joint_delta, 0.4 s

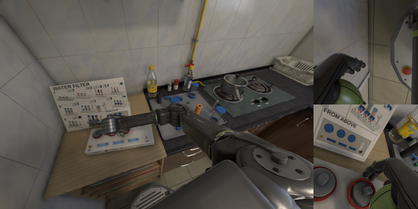R joints 62 9 -84 89 27 -103 107, 492 -6 882, 0 -1 -100, 85 -53 0, 72, tips 15 3 124, 24 90 126, 6 90 125, -10 40 66, -21 39 60. L joints 23 28 -122 58 59 -36 102, 28 257 487, -76 -24 -61, -39 -59 71, 96, tips 15 12 123, 21 -106 124, 4 -106 125, -13 -107 122, -28 -104 102. Torso joints 473. Base. Head -25 45. Camera 96 -33 1444, 64 -30 -71, -42 -91 0

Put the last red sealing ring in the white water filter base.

R500500500500500500499486t500509500i500495500m500491500r500500499l499500499 B500500500 E501500
